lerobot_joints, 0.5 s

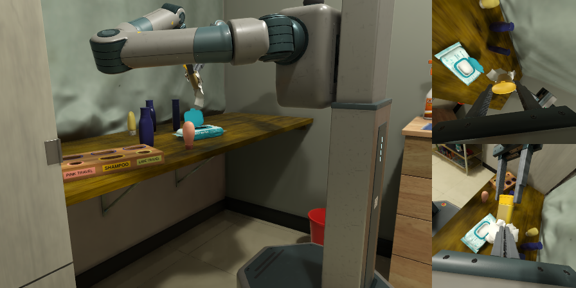R joints 93 40 -77 103 -66 66 -50, 597 -41 1032, 0 67 -74, 93 27 25, 3. L joints 82 46 -60 128 -97 64 -41, 560 47 1057, 37 -69 -62, 67 -27 69, 63. Torso joints 599. Base. Camera -358 1064 1025, 59 -78 -22, -80 -61 -1
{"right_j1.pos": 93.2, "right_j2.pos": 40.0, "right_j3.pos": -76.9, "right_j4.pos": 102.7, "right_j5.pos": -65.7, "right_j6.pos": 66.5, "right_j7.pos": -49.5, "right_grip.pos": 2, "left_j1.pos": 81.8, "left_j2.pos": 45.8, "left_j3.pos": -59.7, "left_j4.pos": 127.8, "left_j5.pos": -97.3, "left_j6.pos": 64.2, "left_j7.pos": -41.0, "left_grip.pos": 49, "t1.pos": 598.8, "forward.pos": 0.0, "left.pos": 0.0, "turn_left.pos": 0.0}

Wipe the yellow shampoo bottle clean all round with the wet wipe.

{"right_j1.pos": 94.4, "right_j2.pos": 39.3, "right_j3.pos": -77.0, "right_j4.pos": 107.4, "right_j5.pos": -70.3, "right_j6.pos": 62.2, "right_j7.pos": -42.7, "right_grip.pos": 5, "left_j1.pos": 80.6, "left_j2.pos": 45.7, "left_j3.pos": -58.9, "left_j4.pos": 127.9, "left_j5.pos": -97.8, "left_j6.pos": 64.2, "left_j7.pos": -16.5, "left_grip.pos": 40, "t1.pos": 601.3, "forward.pos": 0.0, "left.pos": 0.0, "turn_left.pos": 0.0}
